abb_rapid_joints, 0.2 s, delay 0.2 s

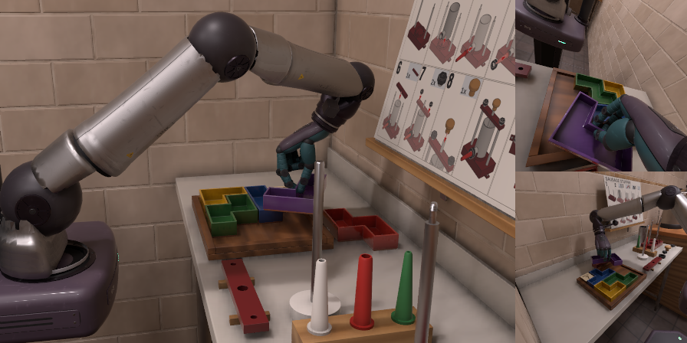R joints 3 51 43 64 -5 95 -118, 506 205 92, 2 -9 -100, -89 46 -6, 0, tips 14 38 124, 25 50 125, 1 52 124, -10 36 62, -22 41 51. Torso joints 605. Base. Camera 238 -846 457, 17 94 -29, 98 -18 0
MoveAbsJ [3.3,51.3,43.1,64.1,-5.0,95.2,-117.6], vmax, fine, tool0;
g_MoveTo 0.0;
Set_thumb [14.0,38.3,124.0];
Set_index [25.4,50.4,124.9];
Set_middle [1.4,52.0,124.0];
Set_ring [-9.9,36.0,62.3];
Set_little [-22.0,41.4,50.7];
Set_torso [604.6];
Set_base [0.0,0.0,0.0];

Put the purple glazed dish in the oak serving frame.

MoveAbsJ [2.1,51.2,45.2,67.9,-15.3,102.2,-136.3], vmax, fine, tool0;
Set_thumb [18.0,70.7,107.7];
Set_index [18.9,34.8,117.2];
Set_middle [5.2,39.1,116.6];
Set_ring [-10.0,36.1,62.5];
Set_little [-21.6,41.5,50.6];
Set_base [-0.1,0.1,0.0];
